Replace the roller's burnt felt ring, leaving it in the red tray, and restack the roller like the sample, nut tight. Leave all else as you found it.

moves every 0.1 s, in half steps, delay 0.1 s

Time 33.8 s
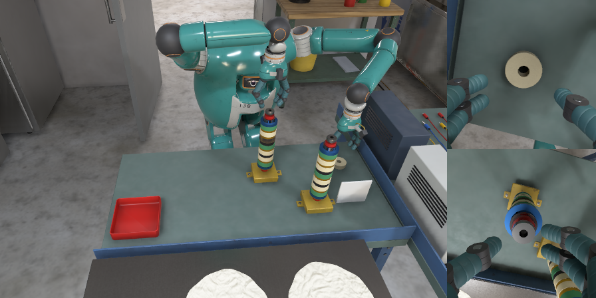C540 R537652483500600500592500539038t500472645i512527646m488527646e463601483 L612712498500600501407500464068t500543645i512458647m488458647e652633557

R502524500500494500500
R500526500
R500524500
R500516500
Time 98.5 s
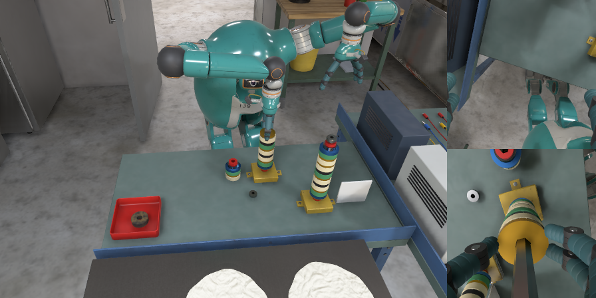C540 R537681483500600500513500599046t500468645i512531647m488532647e463614477 L603652516500600500407500464126t500575645i512426646m488426646e650612570

Rt500502500i500498500m500498500
R500500500t500499500i500501500m500501500
Rt500498500i500502500m500502500
Rt500497500i500504500m500504500
Rt500496500i500505500m500505500
Rt500493500i500507500m500506500
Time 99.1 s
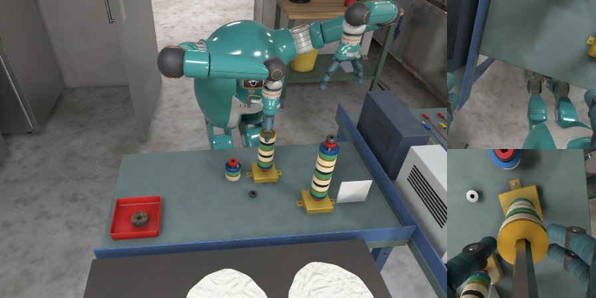C540 R537682483500600500513500599052t500465646i512534647m488535647e464615477 L603653516500600500407500464126t500575645i512426646m488426646e650612570

hold
hold
hold
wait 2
R496484501t500496500i500504500m500504500
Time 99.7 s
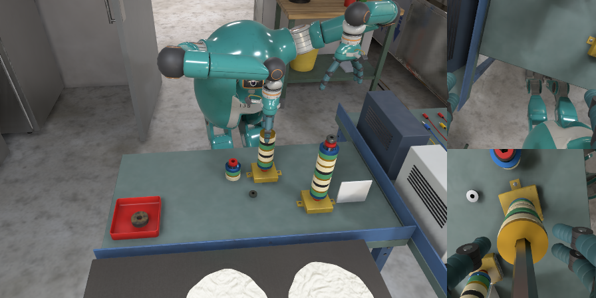C540 R537682483500600500513500599063t500459646i512539647m488540647e464615477 L603653516500600500407500464126t500575645i512426646m488426646e650612570

R494464501e491480508
R488434502i500504500e485466517
R482416502t500498500e480458523
R476432501e475472518
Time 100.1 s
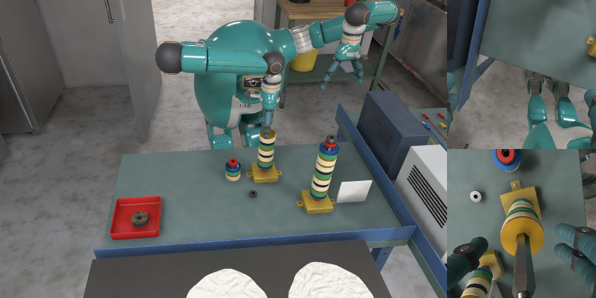C540 R536674483500600500513500599070t500456646i512543647m488543647e462611478 L603652516500600500407500464126t500575645i512426646m488426646e650612571

R469466500
R460520496
R454566493
R450594494 L500500500
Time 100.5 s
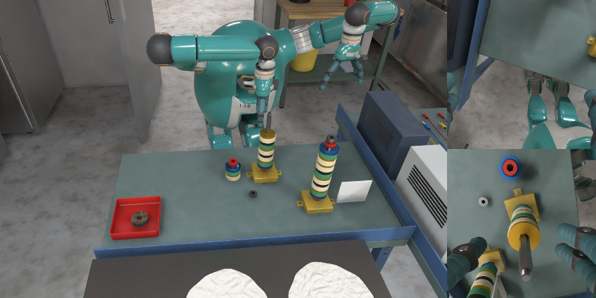C540 R530667483500600500513500599072t500455646i512544647m488543647e455608481 L603652516500600500407500464126t500575645i512426646m488426646e650612570

R448600495
R448602495
R448602495e457542499
R450598494e464536502
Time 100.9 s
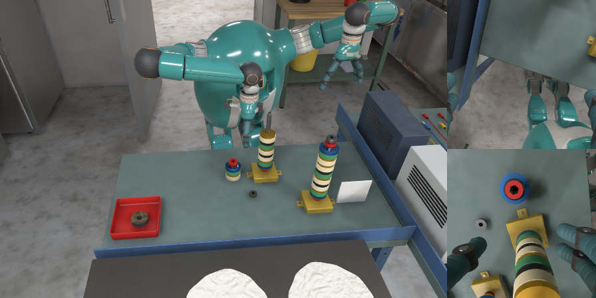C540 R519688482500600500513500599072t500455646i512544647m488543647e445618479 L603652516500600500407500464126t500575645i512426646m488426646e651612571

R454588493
R467566497
R477544499
R491518498
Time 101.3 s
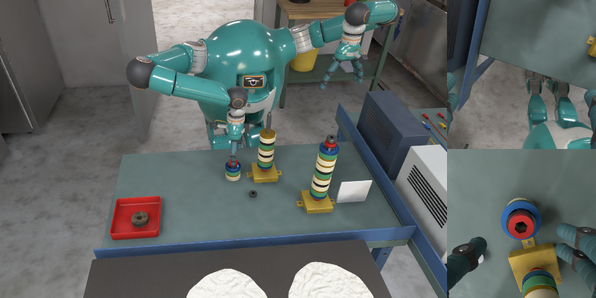C540 R509706481500600500513500599072t500455646i512544647m488543647e438625480 L603653516500600500407500464126t500575645i512426646m488426646e650612571

R498506498
hold
hold
R500510502
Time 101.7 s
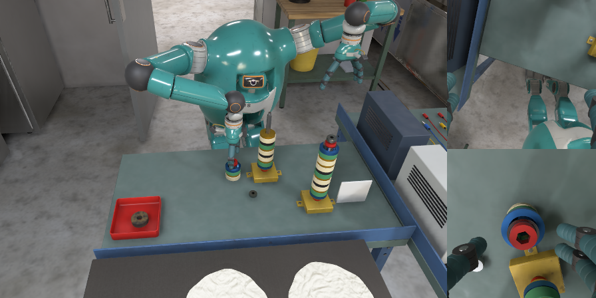C540 R508709480500600500513500599072t500455646i512544647m488543647e437627480 L603652516500600500407500464126t500575645i512426646m488426646e650612571

R500524502t500504500i500496500m500497500
R500546502i500497500
R500562500t500503500i500497500
R500564500t500505500i500496500m500496500
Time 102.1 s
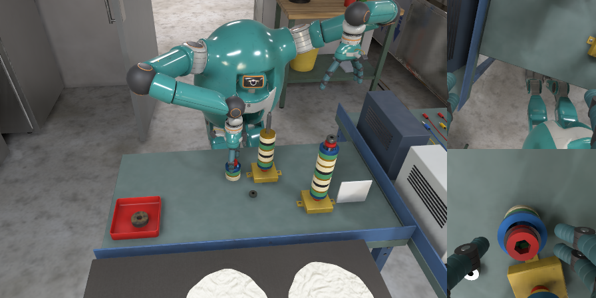C540 R508716481500600500513500599066t500458646i512541647m488541647e438629478 L603652516500600500407500464126t500575645i512426646m488426646e650611571

R500554500t500512498i500490499m500491499e512524489
R500540500t500500499i500499500m500500499
R500528500t500496500i500502500m500502500
R502516500
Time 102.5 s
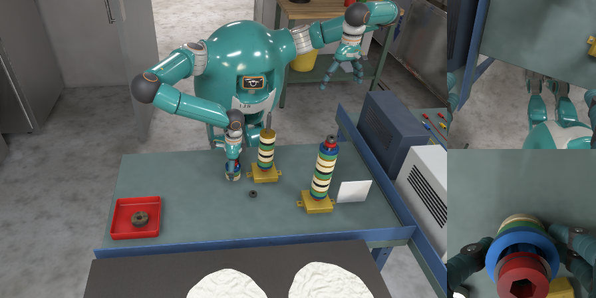C540 R508727481500600500513500599056t500463645i512536646m488537646e441636476 L603653516500600500407500464126t500575645i512426646m488426646e651612570

hold
Rm500501500
hold
Rt500505500i500495500m500495500
hold
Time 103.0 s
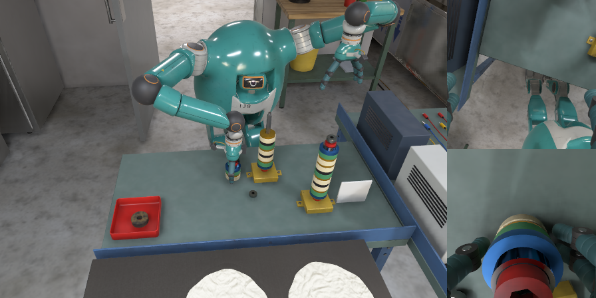C540 R508728480500600500513500599064t500459645i512539647m488540647e441637476 L603652516500600500407500464126t500575645i512426646m488426646e651612571

Rt500505500i500495500m500495500
Rt500505500i500495500m500495500
Rt500505500i500495500m500495500
Rt500505500i500495500m500495500
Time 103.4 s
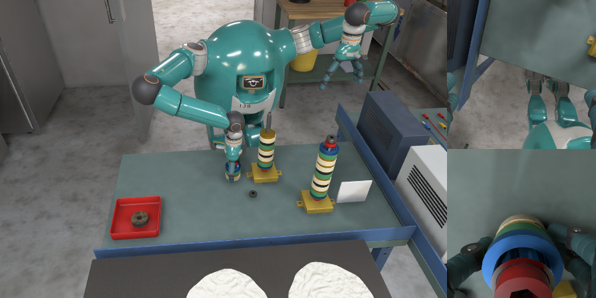C540 R508728480500600500513500599052t500465645i512533647m488534647e441637476 L603652516500600500407500464126t500575645i512426646m488426646e651612571

Rt500501500i500499500m500499500
Rt500507499i500495499m500494499
Rt500514497i500490498m500489498
Rt500519495i500486497m500485497
hold
R500496500t500518495i500485497m500484496
R500488500
R500478500t500518495
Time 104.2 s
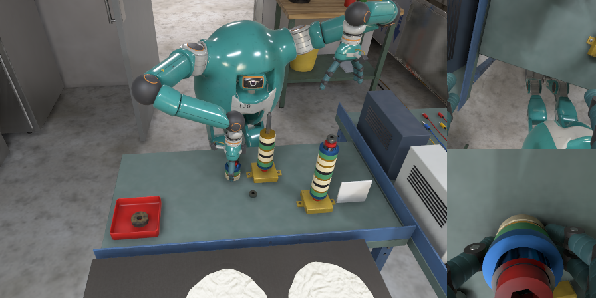C540 R508728480500600500513500599047t500468645i512531647m488532647e441637476 L603653516500600500407500464126t500575645i512426646m488426646e651612570

R504466501
R508448500
R514430499
R518414500e504454509
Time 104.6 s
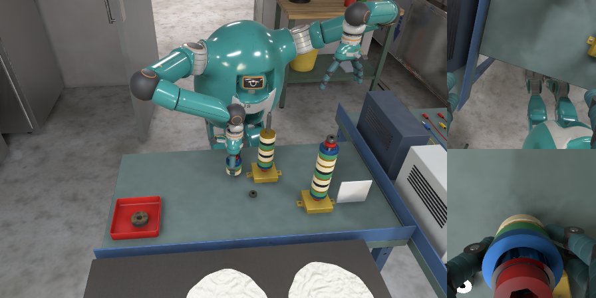C540 R509719481500600500513500599047t500468645i512531647m488532647e440633477 L603652516500600500407500464126t500575645i512426646m488426646e651612571

R521402502e504448511
R521396502e507448513
R521394502
R523394501
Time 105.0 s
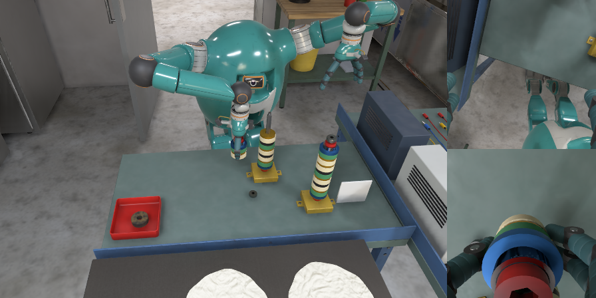C540 R513698481500600500513500599047t500468645i512531647m488532647e441623479 L603653516500600500407500464126t500575645i512426646m488426646e650612571

R523392501
R523394501
R523394501e521454514
R523396501
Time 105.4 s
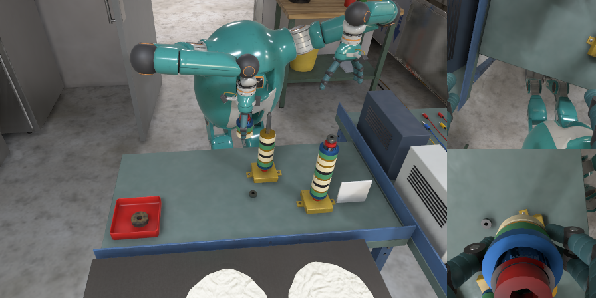C540 R518676481500600500513500599047t500468645i512531647m488532647e443614481 L603652516500600500407500464126t500575645i512426646m488426646e651612570

R527404502
R533418503
R542440504
R554462505
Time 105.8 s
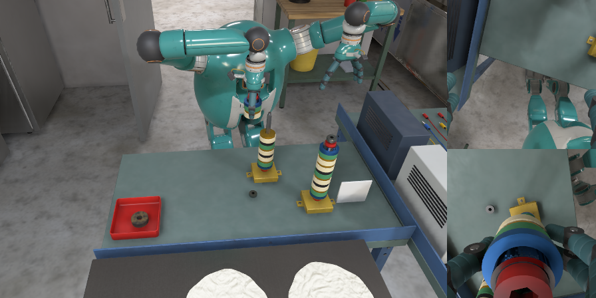C540 R524657482500600500513500599047t500468645i512531647m488532647e449606484 L603652516500600500407500464126t500575645i512426646m488426646e651612570

R556484505
R552494503
R537498502
R523498501
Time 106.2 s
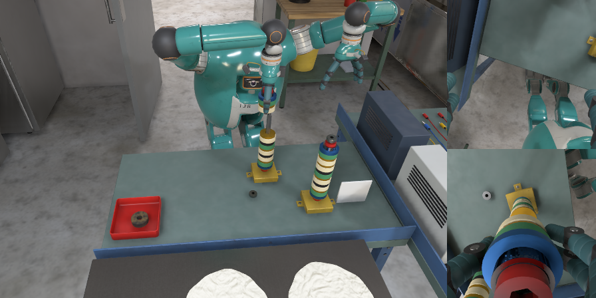C540 R536653483500600500513500599047t500468645i512531647m488532647e461603483 L603653516500600500407500464126t500575645i512426646m488426646e651612570

R511498502
hold
hold
hold
R500504500
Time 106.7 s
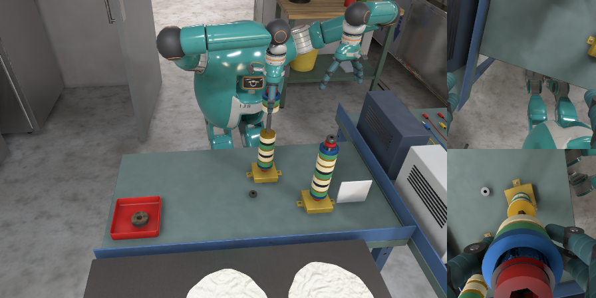C540 R538653483500600500513500599047t500468645i512531647m488532647e464603482 L603652516500600500407500464126t500575645i512426646m488426646e651612570

R500510500
R500518500
R500524500e498502498
R500532500
